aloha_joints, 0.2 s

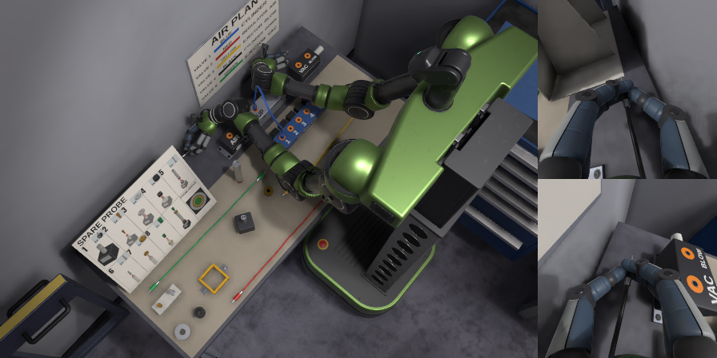R joints -23 28 60 129 66 -10, 666 -185 50, 4 -87 -50, -92 -23 33, 0, tips 0 -10 144, 12 0 143, -12 14 147. L joints -10 21 71 135 59 -24, 664 309 50, 5 86 -50, 91 -24 -32, 0, tips 0 9 144, 12 0 143, -12 -15 147. Torso joints 587. Base. Camera -107 697 1862, 25 -25 -94, -75 -66 -2
[-0.172, 0.364, 1.242, 2.359, 1.031, -0.417, 0.00, 0.000, 0.009, 0.144, 0.012, 0.000, 0.143, -0.012, -0.015, 0.147, -0.395, 0.493, 1.039, 2.250, 1.160, -0.180, 0.00, 0.000, -0.010, 0.144, 0.012, 0.000, 0.143, -0.012, 0.014, 0.147, 0.587, 0.000, 0.000, 0.000]

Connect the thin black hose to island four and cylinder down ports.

[-0.171, 0.363, 1.251, 2.363, 1.036, -0.423, 0.00, 0.000, 0.003, 0.142, 0.012, 0.000, 0.143, -0.012, 0.000, 0.142, -0.396, 0.493, 1.044, 2.251, 1.163, -0.183, 0.00, 0.000, -0.004, 0.142, 0.012, 0.000, 0.143, -0.012, -0.001, 0.141, 0.590, 0.000, 0.000, 0.000]
